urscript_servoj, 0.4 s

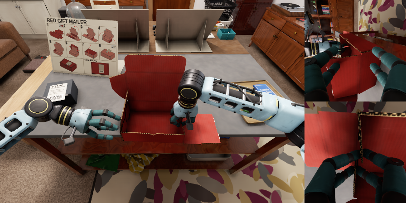R joints 70 38 -78 110 68 -96 -22, 450 -123 828, 11 -6 -99, -1 100 -6, 0, tips 18 5 124, 19 18 128, -19 6 125, -19 -7 125. L joints 10 64 -21 116 123 -64 -73, 383 140 881, -3 -90 -44, 1 44 -90, 62, tips 19 39 131, 19 -39 131, -19 -40 131, -19 39 131. Torso joints 608. Base. Head 0 49. Camera 130 1 1311, 66 0 -75, 0 -100 0
servoj([1.2222, 0.6697, -1.3530, 1.9180, 1.1856, -1.6753, -0.3872]) # right
rq_move(255) # right
set_thumb([0.018, 0.005, 0.124]) # right
set_index([0.019, 0.018, 0.128]) # right
set_middle([-0.019, 0.006, 0.125]) # right
set_ring([-0.019, -0.007, 0.125]) # right
servoj([0.1717, 1.1243, -0.3740, 2.0203, 2.1392, -1.1190, -1.2824]) # left
rq_move(113) # left
set_thumb([0.019, 0.039, 0.131]) # left
set_index([0.019, -0.039, 0.131]) # left
set_middle([-0.019, -0.040, 0.131]) # left
set_ring([-0.019, 0.039, 0.131]) # left
set_torso([0.608])
set_base([0.000, 0.000, 0.0000])
set_head([0.0010, 0.8484])

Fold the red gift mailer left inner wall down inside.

servoj([1.2189, 0.6652, -1.3595, 1.9079, 1.1819, -1.6739, -0.3910]) # right
set_thumb([0.018, 0.025, 0.105]) # right
set_index([0.019, -0.003, 0.120]) # right
set_middle([-0.019, -0.008, 0.116]) # right
set_ring([-0.019, 0.009, 0.116]) # right
servoj([0.6048, 0.9903, -0.6982, 2.1650, 1.6081, -1.3060, -0.7167]) # left
set_thumb([0.019, 0.040, 0.131]) # left
set_index([0.019, -0.040, 0.132]) # left
set_middle([-0.019, -0.041, 0.131]) # left
set_base([0.000, 0.000, -0.0002])
